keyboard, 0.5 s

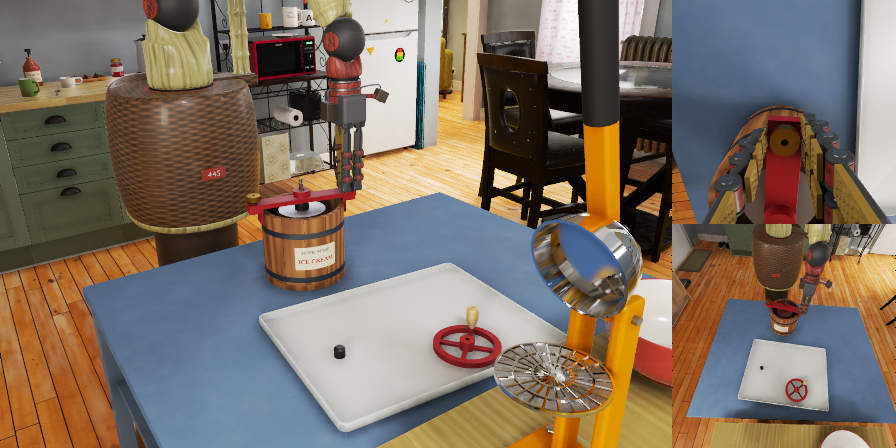R 10 387 1173, -1 100 0, 44 0 -90, 32. Base. Camera 1435, -1 38 92, 100 3 0

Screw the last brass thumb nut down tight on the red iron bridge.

> q58
